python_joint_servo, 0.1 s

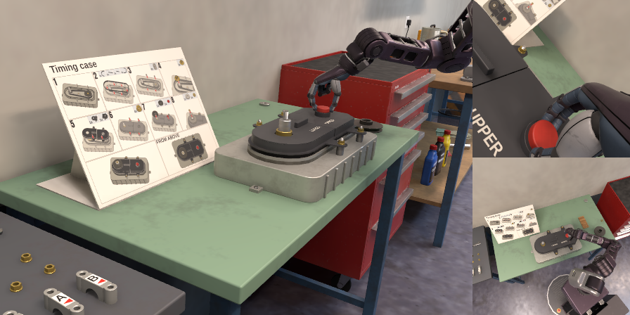R joints 9 54 -25 123 28 -70 43, 434 -239 131, 0 0 -100, 100 0 0, 29, tips 14 18 105, 20 59 105, 6 59 105, -8 35 47, -18 35 43. Torso joints 821. Base. Camera 284 1150 455, 25 -91 -33, -96 -29 7
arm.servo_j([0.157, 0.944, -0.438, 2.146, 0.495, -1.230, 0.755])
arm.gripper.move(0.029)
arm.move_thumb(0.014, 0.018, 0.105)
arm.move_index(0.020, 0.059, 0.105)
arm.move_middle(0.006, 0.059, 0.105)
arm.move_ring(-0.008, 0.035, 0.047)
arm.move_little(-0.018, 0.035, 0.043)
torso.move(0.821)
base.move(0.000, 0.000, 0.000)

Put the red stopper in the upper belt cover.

arm.servo_j([0.164, 0.947, -0.435, 2.154, 0.506, -1.243, 0.756])
arm.gripper.move(0.031)
arm.move_thumb(0.014, 0.016, 0.105)
arm.move_index(0.020, 0.061, 0.105)
arm.move_middle(0.006, 0.061, 0.105)
